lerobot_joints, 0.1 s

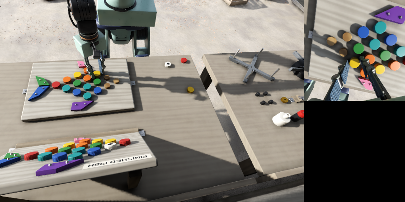R joints 45 28 25 138 -35 20 -22, 324 -118 48, 0 0 -100, 55 -83 0, 37. Torso joints 350. Base. Camera 868 -23 639, -53 18 -83, 14 98 13
{"j1.pos": 45.1, "j2.pos": 27.9, "j3.pos": 25.1, "j4.pos": 138.1, "j5.pos": -35.3, "j6.pos": 19.8, "j7.pos": -22.4, "grip.pos": 27, "t1.pos": 349.8, "forward.pos": 0.0, "left.pos": 0.0, "turn_left.pos": 0.0}

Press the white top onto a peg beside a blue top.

{"j1.pos": 47.2, "j2.pos": 25.1, "j3.pos": 28.8, "j4.pos": 138.6, "j5.pos": -32.1, "j6.pos": 22.3, "j7.pos": -24.1, "grip.pos": 27, "t1.pos": 349.8, "forward.pos": -0.1, "left.pos": 0.1, "turn_left.pos": 0.0}
